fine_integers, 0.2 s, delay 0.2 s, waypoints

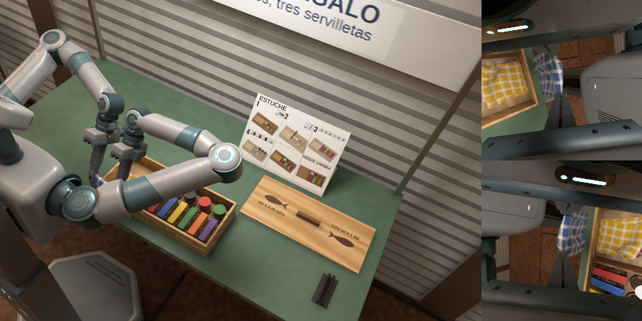R 249 -189 222, -56 0 -83, 83 -6 -55, 2. L 250 -72 223, -55 0 -83, -83 5 55, 2. Base. Camera -308 -882 1390, 59 26 -77, 49 -87 8
24862,-18890,22205,-19439,-18386,5895,177,24977,-7220,22308,18346,-19310,-5569,199,0,0,0

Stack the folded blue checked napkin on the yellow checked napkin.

23499,-18515,18205,-19204,-18179,6190,284,23614,-6845,18308,18069,-19042,-5857,292,0,0,1
